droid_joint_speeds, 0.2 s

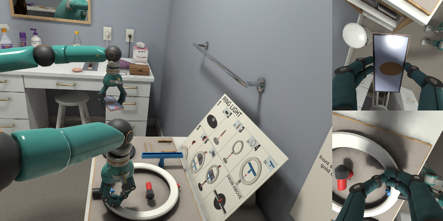R joints 134 96 -113 106 -78 71 35, 495 -378 805, 3 1 -100, -100 3 -3, 0, tips 0 -6 141, 12 1 138, -12 1 139. L joints 118 42 -67 52 -93 98 -142, 672 147 858, 0 -1 -100, -100 -5 0, 64, tips 0 44 146, 12 -37 146, -12 -37 146. Torso joints 331. Base. Camera 284 -869 1372, 51 74 -44, 85 -51 12

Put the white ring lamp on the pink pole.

[0.04, 0.02, 0.03, -0.01, 0.02, 0.07, -0.02, 0.97, 0.000, -0.016, 0.002, 0.000, 0.018, 0.002, 0.000, 0.016, 0.003, 0.00, 0.01, 0.00, 0.01, 0.00, 0.00, 0.01, 0.61, 0.000, -0.010, -0.005, 0.000, 0.000, 0.000, 0.000, 0.000, 0.000, 0.000, 0.000, 0.000, 0.00]
